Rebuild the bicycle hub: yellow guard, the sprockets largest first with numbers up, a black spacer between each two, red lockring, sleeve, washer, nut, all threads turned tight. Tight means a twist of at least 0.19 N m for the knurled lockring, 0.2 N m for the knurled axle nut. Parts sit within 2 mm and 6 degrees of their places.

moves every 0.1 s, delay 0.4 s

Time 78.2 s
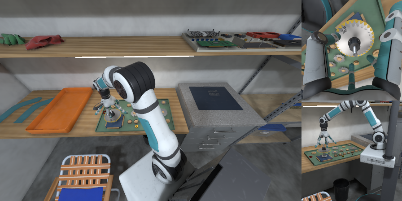C545 R427653378500600500494500600102t500440647i611464631m534547647r465547647l391465633e491543313

R552513511500497499500l497499497
R553512511500497499500
R553512511
R553512511500498500500
R552512511
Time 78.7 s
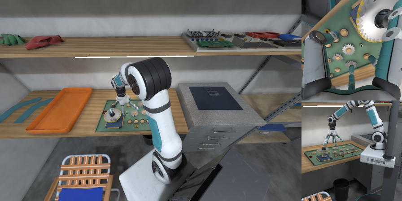C545 R451656383499600500490500600106t500439647i613463629m536549646r464549647l389464630e499540312

R552512512500498499500
R552512511501497499500
R552512511501497499500
R552512510500498499500
R552512511500498500500
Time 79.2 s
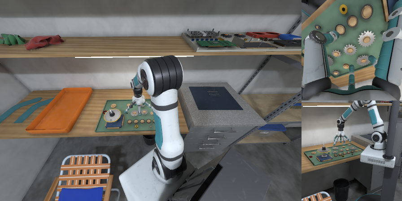C545 R478663390499600499486501599106t500439647i613463629m536549646r464549647l387463629e507539314

R552512511500498500500
R551513511501498499500
R547514510501498499500
R539515508500498499500
R529516506500498499500
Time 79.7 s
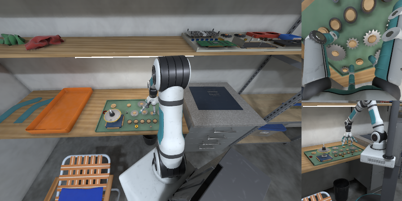C545 R506670396499600499481500598106t500439647i613463629m536549646r464549647l387463629e514540319

R516514503500498499500
R507510500
hold
R500501499501500500500
hold
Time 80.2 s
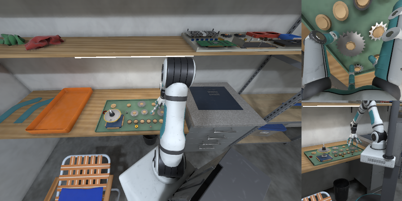C545 R526679401500600499477501597106t500439647i613463629m536549646r464549647l387463629e522545327

R500499499
hold
hold
hold
R499499498
hold
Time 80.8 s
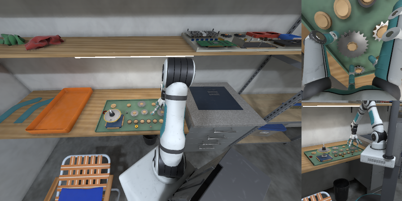C545 R527681401500600500477500597106t500439647i613463629m536549646r464549647l387463629e522546329

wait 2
R500503499
R499508498
R499513498
R499516498
R500513499
R500508499
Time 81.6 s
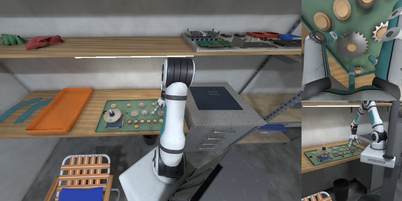C545 R527682401500600500477500597106t500439647i613463629m536549646r464549647l387463629e522546329

R501503499
hold
hold
R500499499t500502500m499498500r501499500
Rt500505500m497496500r503496500
